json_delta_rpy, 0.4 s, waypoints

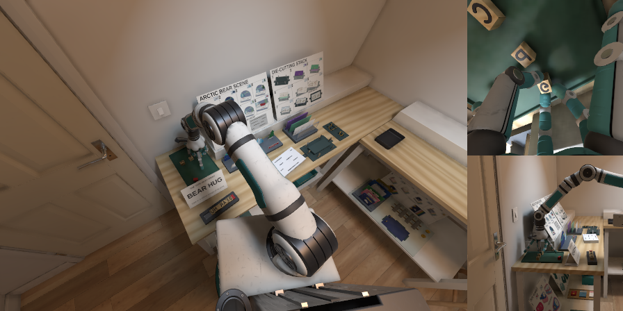R 633 303 850, 0 0 -100, 45 -89 0, 21, tips 0 -17 147, 106 -34 136, 11 15 146, -12 17 148, -105 -34 136. Base. Camera 14 180 1703, 56 -8 -83, -13 -99 0

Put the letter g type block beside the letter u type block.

{"arm": {"position": {"x": -0.2, "y": 0.1, "z": 15.2}, "grip": 0.04, "thumb": {"thumb_x": 0.0, "thumb_y": 4.7, "thumb_z": -2.2}, "index": {"index_x": 1.5, "index_y": -0.7, "index_z": -1.2}, "middle": {"middle_x": -1.3, "middle_y": -0.6, "middle_z": -0.8}, "ring": {"ring_x": 3.1, "ring_y": -5.1, "ring_z": -2.6}, "little": {"little_x": -2.4, "little_y": -0.7, "little_z": -2.1}}, "base": {"forward": -0.1, "left": 0.1, "turn_left": 0.0}}
